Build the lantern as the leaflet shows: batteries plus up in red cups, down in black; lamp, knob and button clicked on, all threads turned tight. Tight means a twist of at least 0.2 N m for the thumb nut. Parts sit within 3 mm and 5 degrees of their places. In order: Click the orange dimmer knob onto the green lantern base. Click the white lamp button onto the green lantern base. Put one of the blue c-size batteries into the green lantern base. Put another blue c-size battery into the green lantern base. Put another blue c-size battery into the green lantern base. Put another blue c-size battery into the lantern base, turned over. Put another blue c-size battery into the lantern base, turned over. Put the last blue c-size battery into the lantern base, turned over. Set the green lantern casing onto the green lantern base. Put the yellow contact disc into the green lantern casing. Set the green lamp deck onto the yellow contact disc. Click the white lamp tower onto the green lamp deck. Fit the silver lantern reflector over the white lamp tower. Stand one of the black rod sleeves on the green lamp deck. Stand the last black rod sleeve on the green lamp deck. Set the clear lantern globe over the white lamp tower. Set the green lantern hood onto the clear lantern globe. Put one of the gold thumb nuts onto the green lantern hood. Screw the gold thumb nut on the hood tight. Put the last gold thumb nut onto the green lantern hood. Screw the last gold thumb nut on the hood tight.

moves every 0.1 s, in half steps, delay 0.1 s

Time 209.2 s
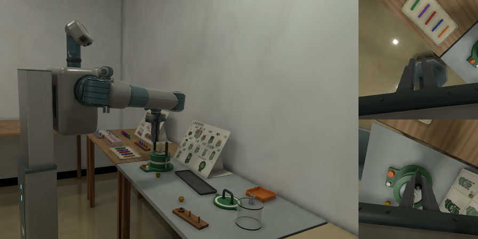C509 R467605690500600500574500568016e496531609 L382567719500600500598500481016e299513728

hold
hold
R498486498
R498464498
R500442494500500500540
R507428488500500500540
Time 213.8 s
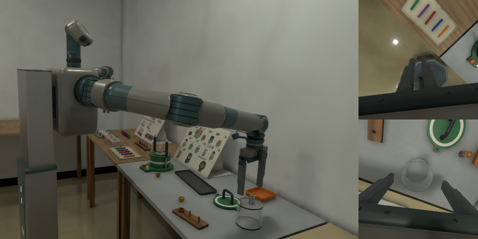C509 R576609516499600501574500568122e505524472 L382566719500600500598500481016e299513728

R500508496
hold
hold
hold
hold
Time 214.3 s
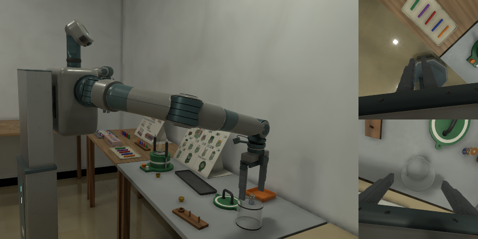C509 R577612515500600500574500568122e505525473 L382566719500600500598500481016e299513728

hold
R498498502
R496496504
hold
hold
R498498500
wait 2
R498518498
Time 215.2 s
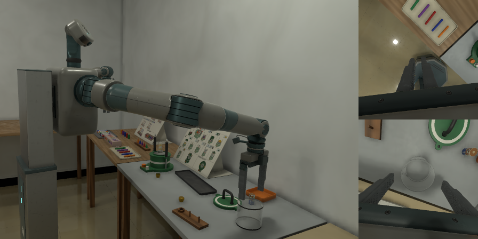C509 R577612516500600500574500568122e505525473 L382566719500600500598500481016e299513728

R496536498
R496550498
R498550498
R498548500
R498544500
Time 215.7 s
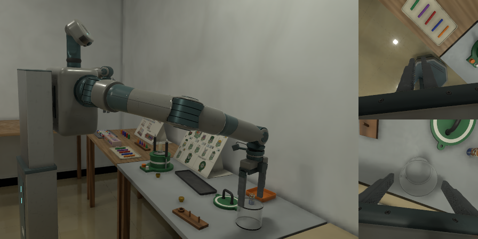C509 R577620515500600500574500568122e506527474 L382566719500600500598500481016e299513728

R498542500
R498536500
R498526500
hold
hold
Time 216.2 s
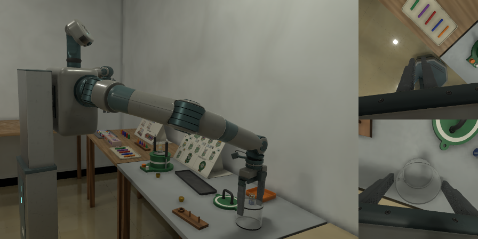C509 R576628515500600500574500568122e507530476 L382566719500600500598500481016e299513728

hold
hold
R498498500498500500460
R498498500498500500460
R498498500500500500460
R498498500500500500490
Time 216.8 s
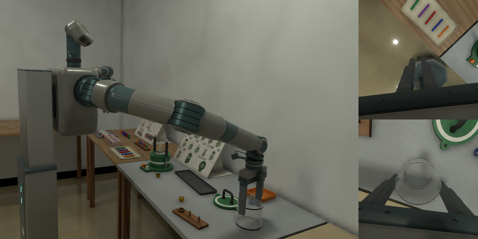C509 R576628515500600500574500568100e507530476 L382566719500600500598500481016e299513728

R498486500500500500490
R498464502500500500490
R489440515
R474426539
R457420564
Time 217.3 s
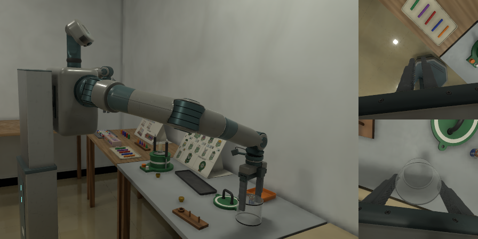C509 R576622517500600500574500568100e507529475 L383566719500600500598500481016e299513728

R446418585
R439420595
R435424603e511480515
R431434605e517484523
R428442610e522484531
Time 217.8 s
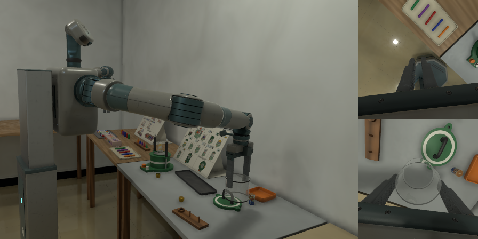C509 R565607534500600499574500567100e506525474 L382566719500600500598500481016e299513728

R426452612
R428456616
R426458616
R426460616
R426460616
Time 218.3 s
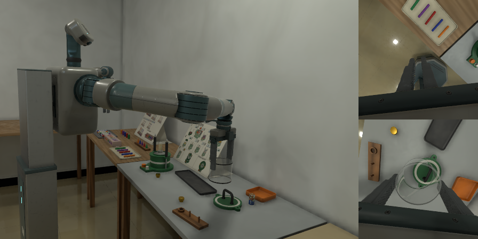C509 R550597558500600499574500567100e511523481 L382567719500600500598500481016e299513728

R426462614e538488574
R426462614
R426462614
R426460614
R426460616
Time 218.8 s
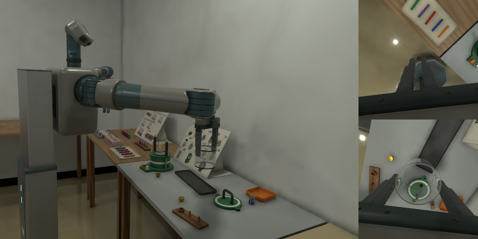C509 R535590582500600499574500567100e519521497 L382567719500600500598500481016e299513727

R426460614
R426462614
R426462614e522484617
R426462614e518480621
R426462614e512476625 Le502502502
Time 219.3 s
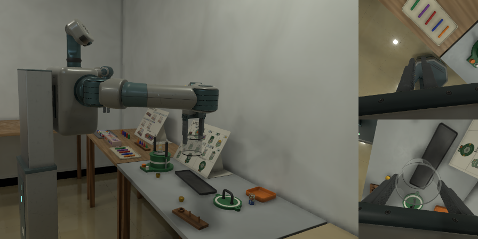C509 R520582606500600499574500567100e525519519 L382567719500600500598500481016e299513728

R426462614
R426462614
R426460614502500500500
R426462614
R426468614
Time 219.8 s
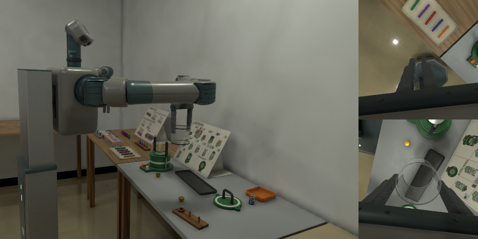C509 R505574630500600499574501567100e526514545 L382567719500600500598500481016e299513727

R426474614
R426486616
R426494616e457492628
R424502616e452494624
R426512614
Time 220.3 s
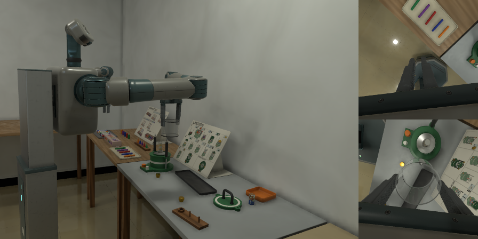C509 R489571655500600499574501567100e519511573 L382567719500600500598500481016e299513728

R428530608
R443560589
R463594556
R483614525
R494618506
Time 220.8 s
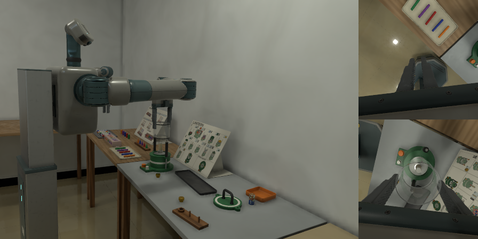C509 R477582674500600499574501567100e509515594 L382567719500600500598500481016e299513728

R498604498
R498582496
R498556498
hold
hold
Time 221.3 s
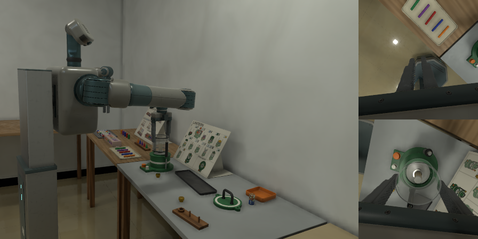C509 R477601674500600500574500568100e508527595 L382567719500600500598500481016e299513728

R500500496
hold
R500498496
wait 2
R500498496
R500498494
hold
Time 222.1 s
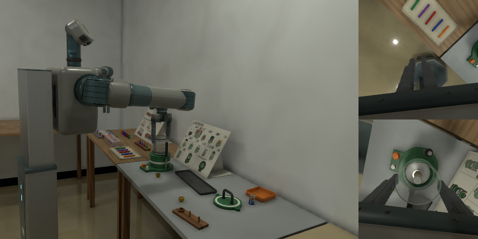C509 R477601674500600500574500567100e508528595 L382567719500600500598500481016e299513728

hold
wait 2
R500498496
R500502498
R498506498
R498510498
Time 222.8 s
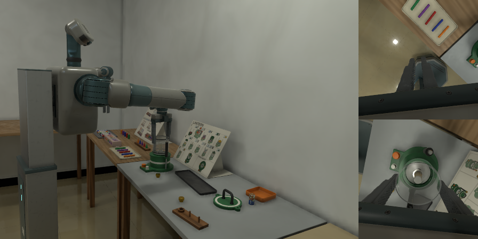C509 R477602674500600500574500567100e508528594 L382567719500600500598500481016e299513728

R498510498
R498510496
R500508496
R500508496
R500506498
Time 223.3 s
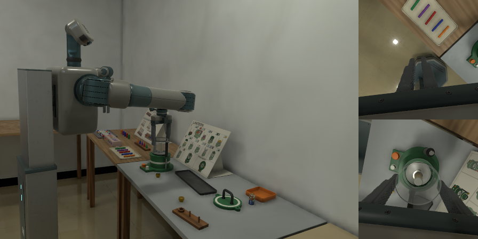C509 R477604674500600500574500568100e508529595 L382567719500600500598500481016e299513728

hold
hold
hold
R500498498500500500514
hold
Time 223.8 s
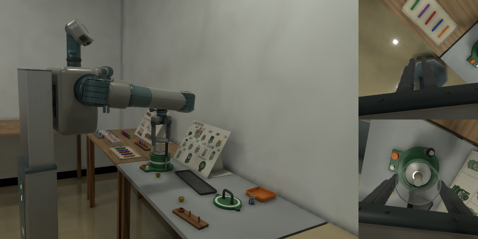C509 R477605674500600500574500567102e508530595 L382567719500600500598500481016e299513728

hold
hold
R498494496
R498476496
R500454496
R504436492
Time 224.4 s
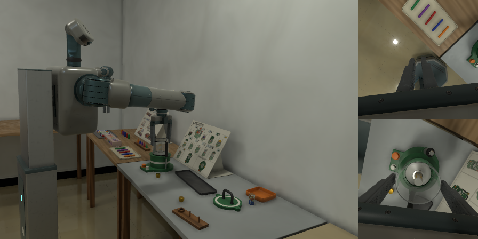C509 R477604674500600500574500567114e508530595 L382567719500600500598500481016e299513728

R511428483
R528434457500502500500
R548442430500504500500
R565456407500506500500
R575466396500506500500
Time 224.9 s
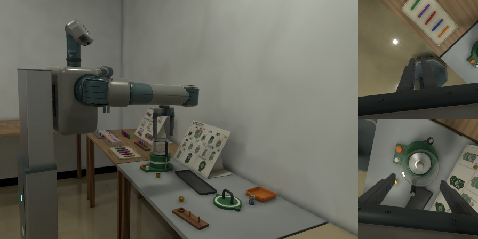C509 R482591667500600500575500567114e512522589 L382567719500600500598500481016e299513728

R578480390500506500500
R580494388500506500460
R580508388500506500460
R580520388498508502460
R578526388498508502460
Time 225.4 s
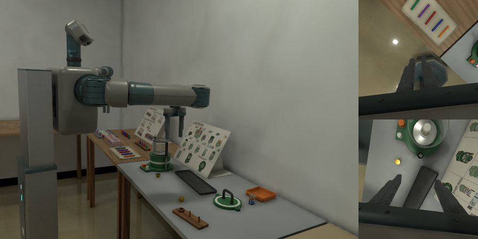C509 R499589645500600501577499563074e522520565 L382567719500600500598500481016e299513727

R578528388498506500460e518508387
R580528390498506500460
R580528390500506500489
R580528390500508500500
R580530388
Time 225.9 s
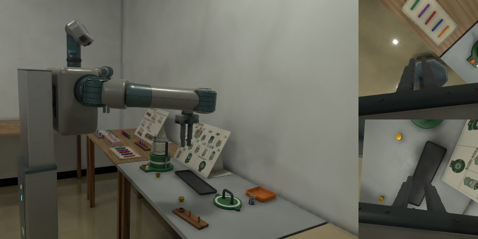C509 R515595623500600500581500559031e526523541 L382567719500600500598500481016e299513727

R578528388500506500500
R578530388498506500500
R580528390498508500500
R580528390e483502409
R580528390500506498500
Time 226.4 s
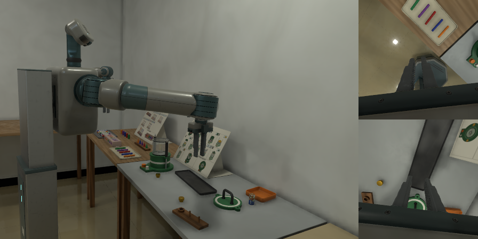C509 R532601601499600500583500556031e524525518 L382567719500600500598500481016e299513727

R580528390500506498500
R580530388500508498500
R578528390
R578528390500506500500
R578528392500506500500
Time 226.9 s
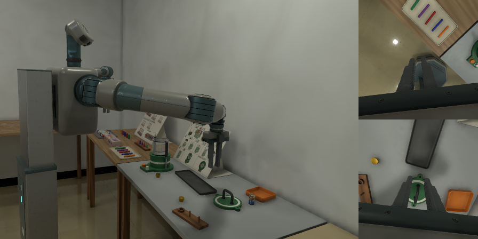C509 R549607578500600500585500552031e520526500 L382567719500600500598500481016e299513727

R573530400500508500500
R563532411
R543538436498504498500e493508486
R524540463e498508498
R509530484
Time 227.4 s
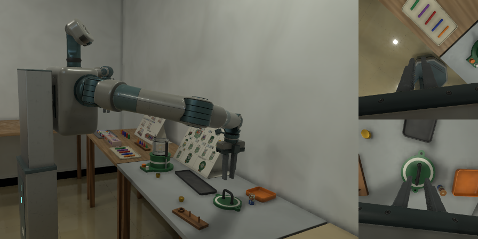C509 R562614560499600500588501548031e516528491 L382566719500600500598500481016e299513728

R502516494
hold
hold
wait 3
R498498502
hold
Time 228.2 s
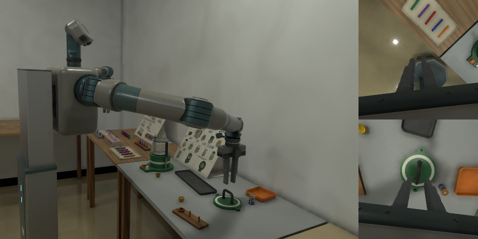C509 R563618559500600500588500548031e516529491 L382567719500600500598500481016e299513728

hold
hold
R498520500502502500500
R496540500
R496554498
R496554498500502500500
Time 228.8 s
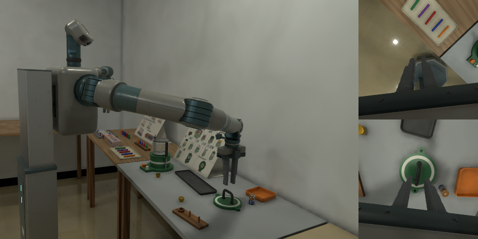C509 R563620559500600500588500548031e516530492 L382567719500600500598500481016e299513728

R498550498
R498542498
R498528500
hold
hold
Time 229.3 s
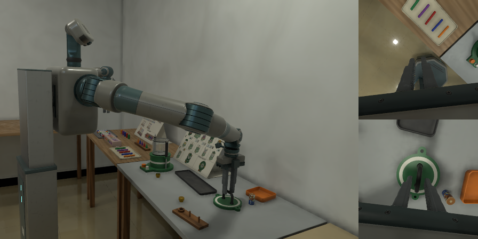C509 R563630559500600500588500547031e516534494 L382567719500600500598500481016e299513728

hold
hold
R498498498500500500469
hold
hold
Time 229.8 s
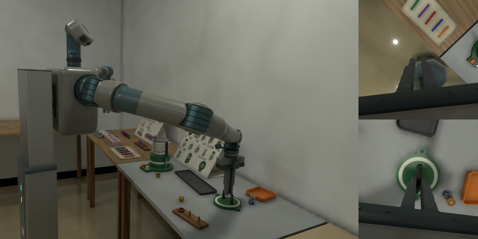C509 R562631559500600500588500547011e516534494 L382567719500600500598500481016e299513728

hold
R498486500
R498466502
R489446515
R470436539
R451432564500498500500
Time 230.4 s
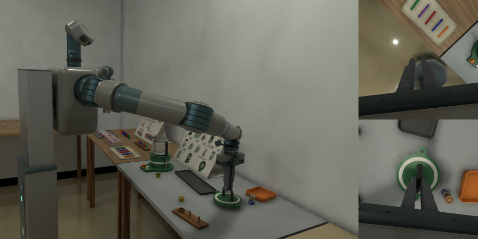C509 R562626561500600500588500547011e516533493 L382567719500600500598500481016e299513728

R438432583e515478529
R431432593e520480543
R427432596500498500500e522478549
R425432596e523482559
R425432596500496500500e523482563
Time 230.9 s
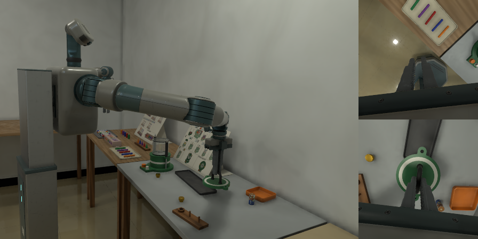C509 R549612578500600500588500548011e519529498 L382567719500600500598500481016e299513728

R427434596e523478567
R427434596
R427434596
R425432596502498502500
R427434596
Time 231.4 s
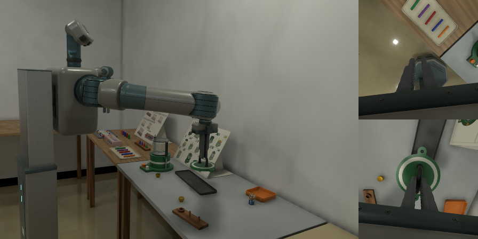C509 R534599598500600500587500549011e523524512 L382567719500600500598500481016e299513728

R427434594
R427434596500498500500
R427432596500496500500
R425432596e502464608
R427432594e499462606
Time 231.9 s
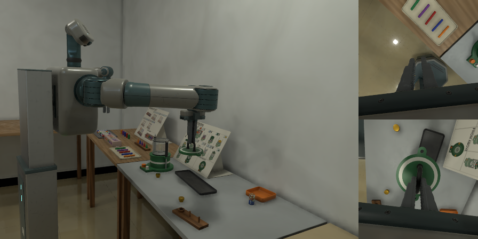C509 R519586618500600500586500551011e526519531 L382567719500600500598500481016e299513728

R425436596500498500500e492462610 Le506498502
R425444598e486464615
R423460600502498500500 Le504502500
R421474604502498500500
R418486606502496500500
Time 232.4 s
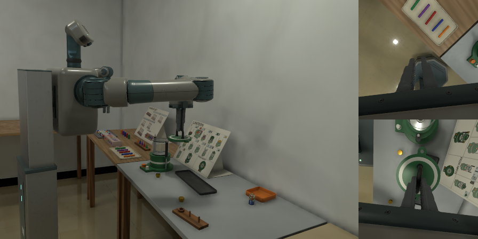C509 R503575639500600500585500552011e524512554 L382567719500600500598500481016e299514727

R418494606
R418496608
R418496608502498500500
R421500604
R425504594502498500500
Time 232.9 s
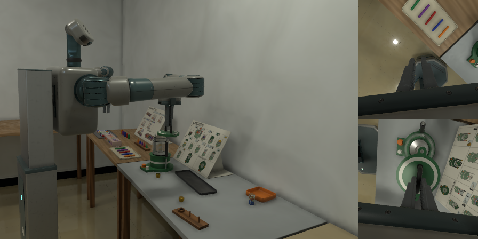C509 R487574662500600500585501553011e516510579 L382567719500600500598500481016e299513727

R440514575
R461526548
R481530521
hold
R498508498
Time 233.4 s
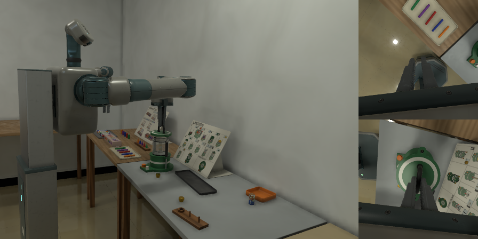C509 R477578675500600500584500554011e508512595 L382567719500600500598500481016e299513728

hold
hold
hold
hold
R500500496500498500500
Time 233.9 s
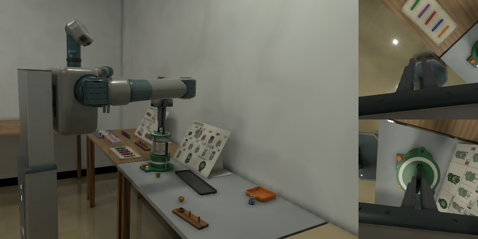C509 R477579675500600500584500554011e508513595 L382567719500600500598500481016e299513727

R500504496
R498510496
R498510498
R498512498
R498510498
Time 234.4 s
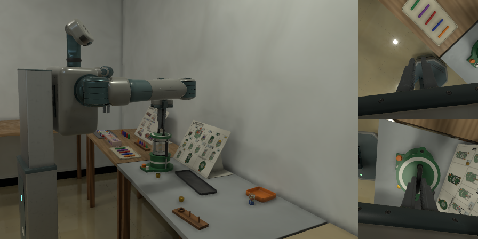C509 R477581675500600500584500555011e508514595 L382567719500600500598500481016e299513727

R498512496
R500512496
R500512496
R500510496
R500510496
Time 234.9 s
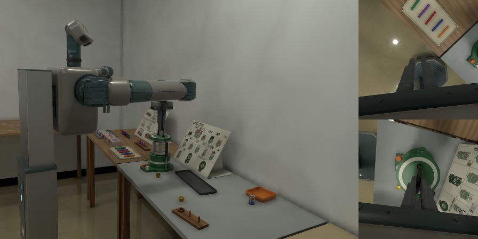C509 R477584675499600500584500555011e508516595 L382567719500600500598500481016e299513727

R500510496
hold
hold
R498498498
hold
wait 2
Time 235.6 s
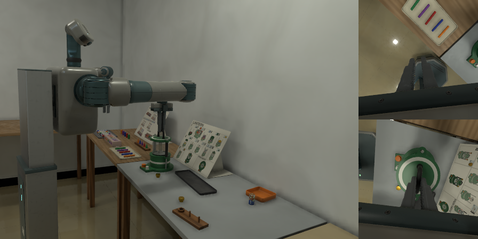C509 R477586675500600500584500555011e508517595 L382567719500600500598500481016e299513727

R500498496
hold
R500498494
hold
hold
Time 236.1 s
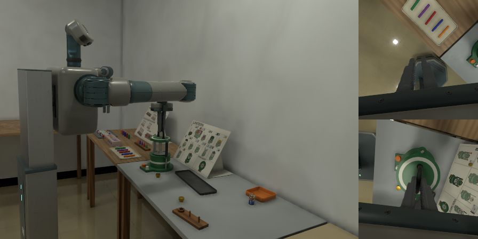C509 R477586674500600500584500555011e508517595 L382567719500600500598500481016e299513727

hold
R498498496500500500512
hold
hold
R500498498
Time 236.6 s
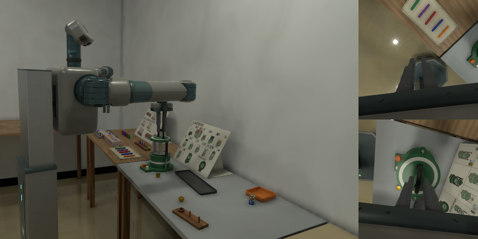C509 R477586674500600500584500555023e508517595 L382567719500600500598500481016e299513727

R500490498
R500470498
R499450490500500500519
R500440470
R499448440
R501470406
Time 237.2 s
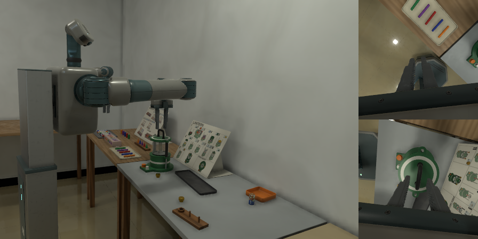C509 R477580673500600500584500555042e509513594 L382567719500600500598500481016e299513727

R500502386
R498544386
R497580398
R498606416
R498618428
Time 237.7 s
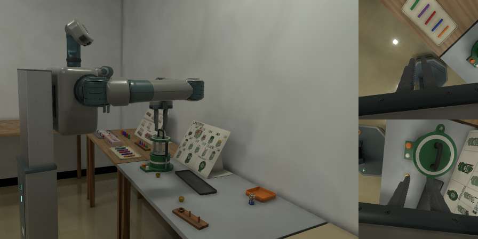C509 R477582653500600501584499555042e517515578 L382566719500600500598500481016e299513727

R497622436
R497624440
R499626442
R499622444e502572460
R499614450e500564464
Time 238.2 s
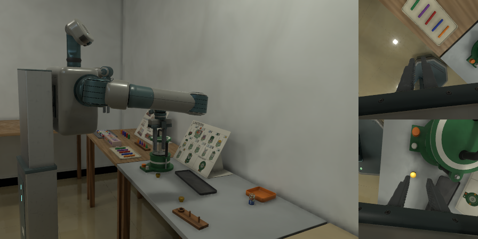C509 R477607640500600500584500555042e520531568 L382567719500600500598500481016e299513727

R498598460
R499580474
R499558486
R500532492
R500514496
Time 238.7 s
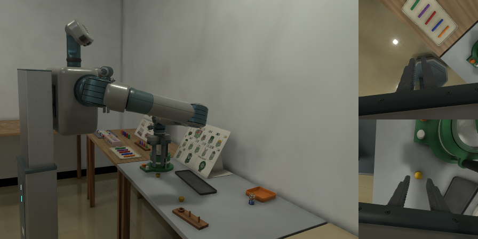C509 R477627633500600500584500555042e520542562 L382567719500600500598500481016e299513727

hold
hold
hold
R500518498
R500536500
R500550500
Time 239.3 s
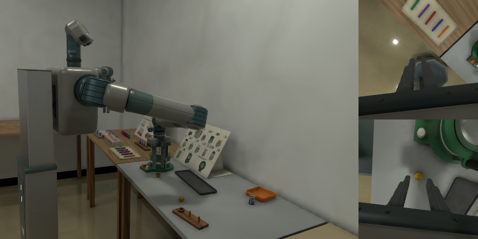C509 R477629633500600500584500555042e520544562 L382567719500600500598500481016e299513727

R500550500500502498500
R500546500
R498540498
R498526498
hold
